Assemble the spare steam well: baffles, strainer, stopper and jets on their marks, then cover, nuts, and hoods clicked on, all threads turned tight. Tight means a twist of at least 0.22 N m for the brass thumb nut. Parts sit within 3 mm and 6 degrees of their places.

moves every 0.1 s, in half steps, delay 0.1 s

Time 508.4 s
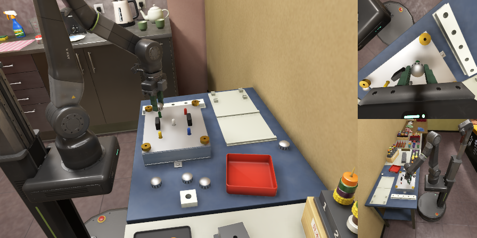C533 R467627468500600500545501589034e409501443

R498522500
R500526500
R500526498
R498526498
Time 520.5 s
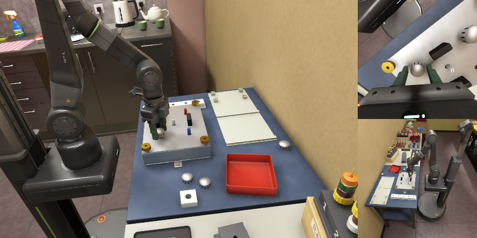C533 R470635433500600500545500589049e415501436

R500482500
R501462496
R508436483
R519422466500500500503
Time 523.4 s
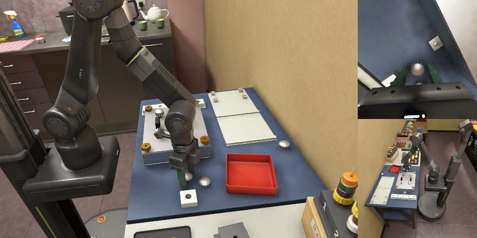C533 R493652394500600500545500589052e450515419

hold
R498500500500500500465
hold
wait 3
R498482502
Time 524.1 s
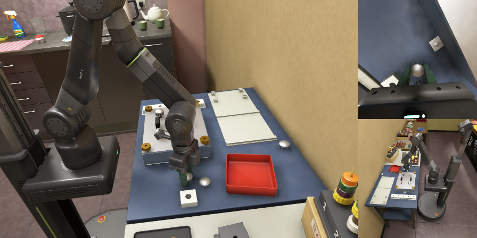C533 R492653394500600500545500589034e450516419

R498462502
R498436502
R499416506
R501408522
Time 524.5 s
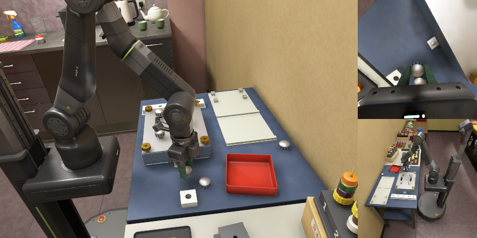C533 R492646394500600500545500589034e444512420

R502416543
R504440569
R508466588
R508488598
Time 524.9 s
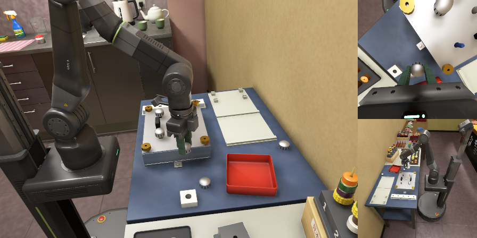C533 R493628405500600500545500589034e431506426

R508496600
R508500600
R507500594
R506500572
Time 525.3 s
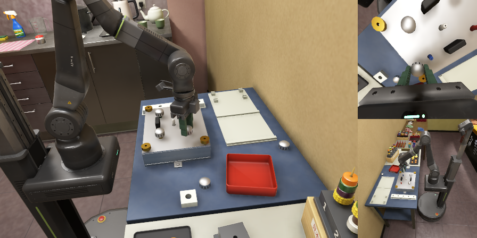C533 R495627426500600499545501589034e429505434

R503500547
R501502522
hold
hold
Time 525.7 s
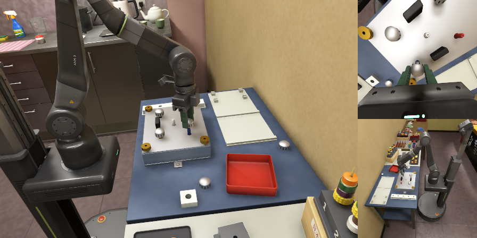C533 R496627435500600500545500589034e429505438

hold
hold
R498510500
R498522500
R500526500
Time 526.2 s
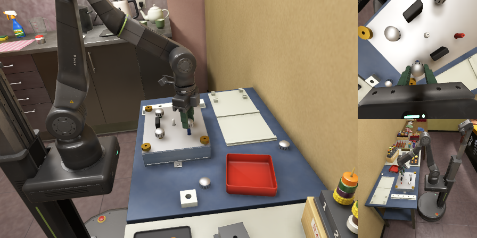C533 R496628435500600500545500589034e430505438

R500526500
R498526500
R498526500
R496526499
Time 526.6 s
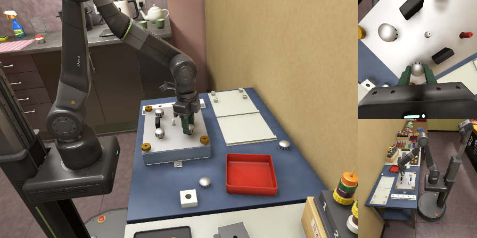C533 R496634435500600500545500589034e434507439

R498534500
R498536500
hold
hold
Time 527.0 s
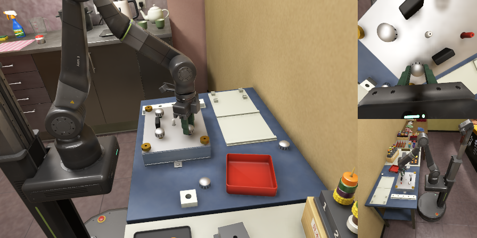C533 R496634435501600500545500589035e435507439

R498524500
R498512500
R498502500
R498494500
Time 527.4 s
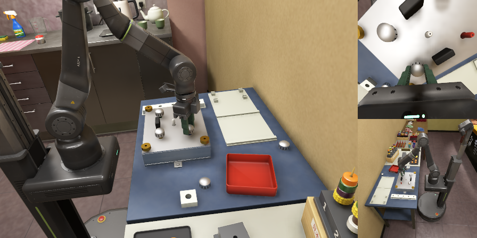C533 R496634435501600500545500589034e434507439

R496492499
hold
R498496500
hold
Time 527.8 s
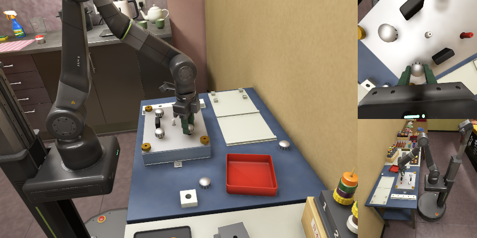C533 R496634435500600500545500589034e434507438

hold
R498500500
R498502500500500500515
R498502500
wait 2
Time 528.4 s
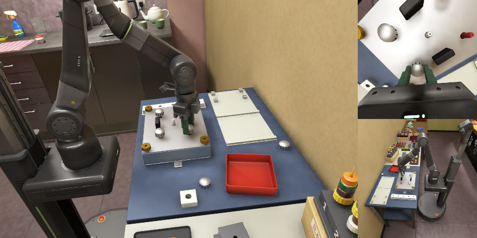C533 R496634435500600500545500589034e434507439

R498500500
hold
R498498500
R498480500
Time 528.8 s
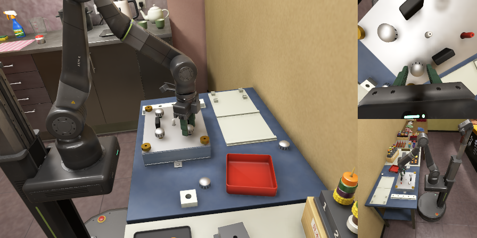C533 R496634435500600500545500589049e434507439

R499458496
R503434478500498498503
R508420457500494500500
R514434427500490500500
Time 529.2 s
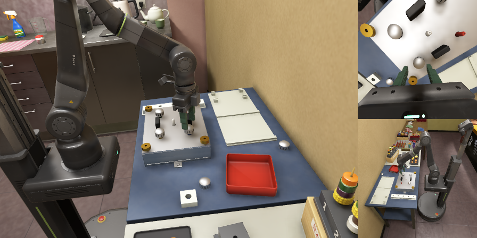C533 R497624432500600500544500590049e428505437

R519458406500488500500
R521480394500488500500
R521496392498488500500
R521510392498488500500
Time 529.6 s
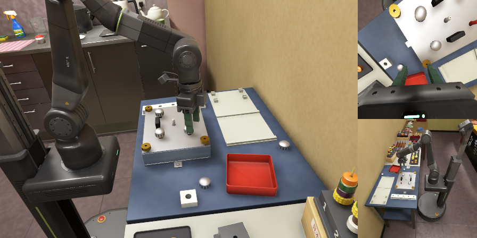C533 R501615412500600501536499593052e426504430

R521522394498488500500
R517546409500488500500
R514572431500490500500
R508594461
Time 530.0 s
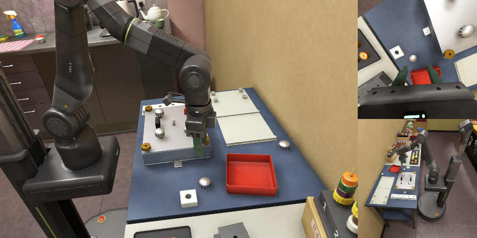C533 R506623391500600501527499596052e436508422

R502600486
R498580500
R498554502
R496528501
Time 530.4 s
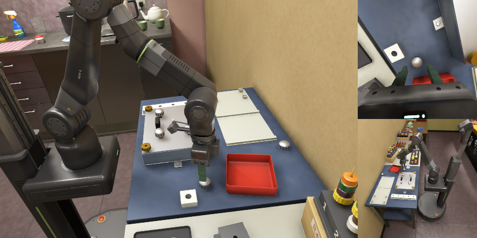C533 R507642387500600501526499597052e449515417

R496510501
R498502502
hold
hold
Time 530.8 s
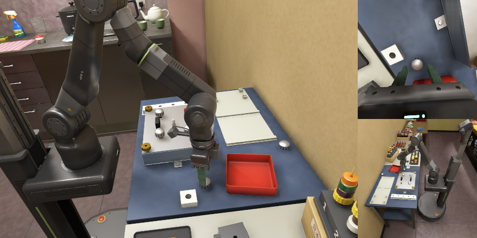C533 R506644387500600500526500597052e452517417

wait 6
R496516499
R496534499
R496538499
R498530500498500500460
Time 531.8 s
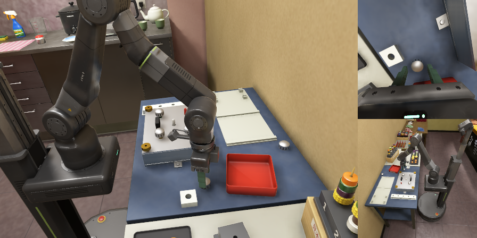C533 R506648387500600500526500597052e454519416

R498520502498500500460
R498508502500500500460
hold
R498498500500500500460
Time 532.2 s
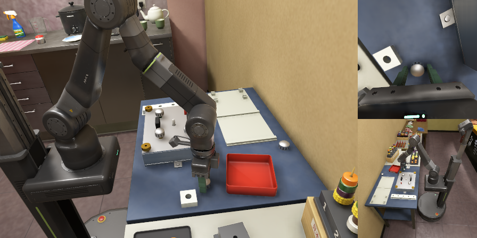C533 R506653387500600500526500597040e457521415

R498498502
hold
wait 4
R498480500
R498456500
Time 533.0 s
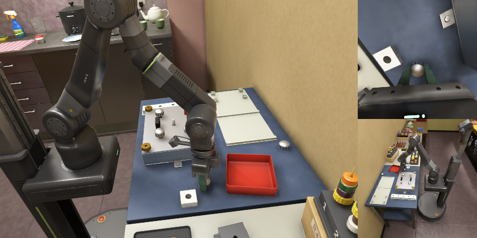C533 R506653387500600500526500597034e457521415

R498426502
R497406508
R490402527
R479412550
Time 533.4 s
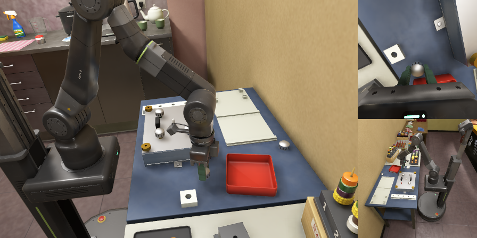C533 R506639387500600500526500597034e448514418

R469438574
R465462592
R461482602
R459492603
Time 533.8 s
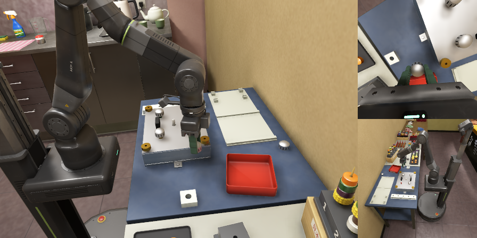C533 R501625402500600499526501597034e434507426

R459498601
R459500601
R459500603
R459502603
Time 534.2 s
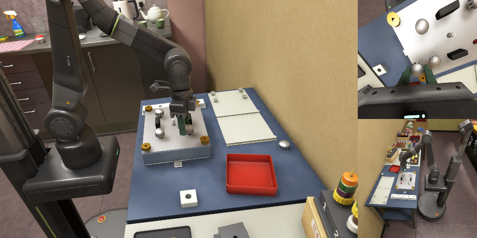C533 R493624421500600499526501597034e424503433

R461504602
R464506594
R471510573
R481514546
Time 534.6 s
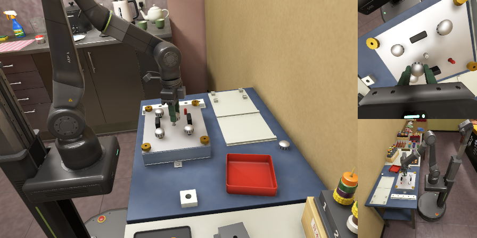C533 R484625445500600499526501597034e418502439

R493512521
R497506506
hold
R500500500
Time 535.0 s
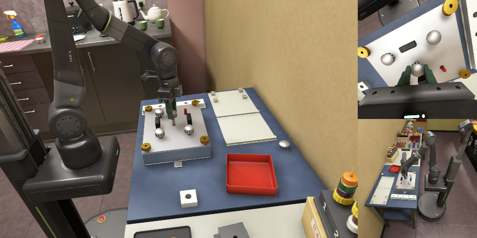C533 R481627452500600500526500597034e418502441

hold
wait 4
R500500498
hold
hold
